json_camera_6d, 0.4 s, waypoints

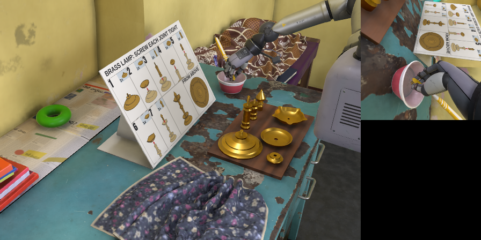R 188 -156 1467, -18 60 78, -88 26 -40, 6, tips 12 28 105, 18 47 106, 3 47 106, -10 41 102. Base. Camera 734, 1 -83 -55
{"arm": {"position": [0.188, -0.156, 1.467], "rotation": [0.447, 0.755, -0.480, -0.877, 0.262, -0.403], "gripper": 0.006, "thumb": [0.012, 0.028, 0.105], "index": [0.018, 0.047, 0.106], "middle": [0.003, 0.047, 0.106], "ring": [-0.010, 0.041, 0.102]}, "base": [0.000, 0.000, 0.000]}

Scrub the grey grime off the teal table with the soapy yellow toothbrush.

{"arm": {"position": [0.190, -0.133, 1.478], "rotation": [0.431, 0.795, -0.427, -0.877, 0.258, -0.406], "gripper": 0.000, "thumb": [0.013, 0.049, 0.097], "index": [0.017, 0.035, 0.101], "middle": [0.003, 0.040, 0.103], "ring": [-0.010, 0.039, 0.101]}, "base": [0.000, 0.000, 0.000]}
